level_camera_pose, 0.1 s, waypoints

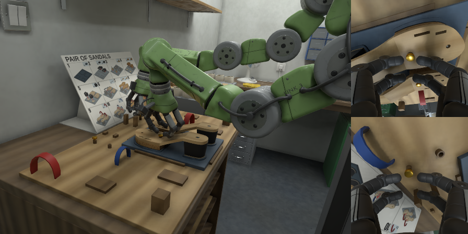R -141 328 935, -19 98 -12, 58 1 -82, 26, tips 18 -21 131, 18 21 131, -18 21 131, -18 -21 131. L -12 301 707, 14 97 21, -77 -3 64, 20, tips 19 18 131, 18 -17 130, -18 -14 130, -18 14 130. Base. Camera 365, 2 33 94, 100 -7 0
R465582484481598488558501418026t500500500i500500500m500500500r500500500 L497575427514597521423497564020t500500500i500500500m500500500r500500500 B500500500

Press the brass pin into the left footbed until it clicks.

R465582484481597488557501418026t500501501i500501500r500500499 L497574427514597517423500564007t500491500i500504501m500504501r500496501
